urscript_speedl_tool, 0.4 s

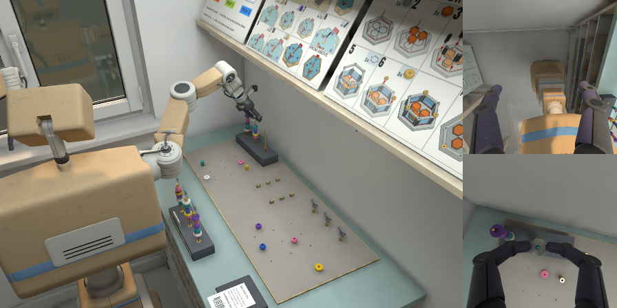R 66 815 1489, 41 86 30, 59 0 -81, 22, tips 0 -21 130, 0 17 131. L -732 681 1149, 0 100 0, 91 0 42, 126, tips 0 75 146, 0 -74 147. Base. Camera 1001, -3 56 83, 100 5 0

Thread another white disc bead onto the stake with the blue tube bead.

speedl(in_tool([-0.011, 0.000, 0.037, 0.00, 0.00, 0.00]), a=5) # right
rq_move(216) # right
set_thumb([0.000, 0.000, 0.000]) # right
set_index([0.000, 0.000, 0.000]) # right
speedl(in_tool([0.001, -0.002, 0.000, 0.00, 0.00, 0.00]), a=5) # left
rq_move(0) # left
set_thumb([0.000, 0.000, 0.000]) # left
set_index([0.000, 0.000, 0.000]) # left
set_base([0.000, 0.000, 0.000])
